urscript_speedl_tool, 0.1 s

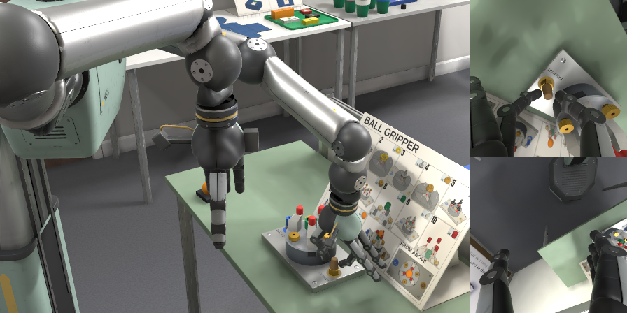R -42 501 791, 0 100 0, 5 0 100, 126, tips 0 -75 145, 23 74 147, 0 74 147, -23 74 147. L 183 839 1103, -7 99 13, -88 -12 46, 20, tips 0 20 145, 23 -103 129, 0 -18 147, -23 -101 131. Base. Camera 897, -2 46 89, 100 4 0

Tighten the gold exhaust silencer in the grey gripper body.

speedl(in_tool([0.000, 0.000, 0.000, 0.00, 0.00, 0.00]), a=5) # right
rq_move(0) # right
set_thumb([0.000, 0.000, 0.000]) # right
set_index([0.000, 0.000, 0.000]) # right
set_middle([0.000, 0.000, 0.000]) # right
set_ring([0.000, 0.000, 0.000]) # right
speedl(in_tool([0.000, 0.000, 0.000, 0.00, 0.00, 0.00]), a=5) # left
rq_move(235) # left
set_thumb([0.000, -0.020, 0.000]) # left
set_index([0.000, 0.000, 0.000]) # left
set_middle([0.000, 0.015, 0.000]) # left
set_ring([0.000, 0.000, 0.000]) # left
set_base([0.000, 0.000, 0.00])
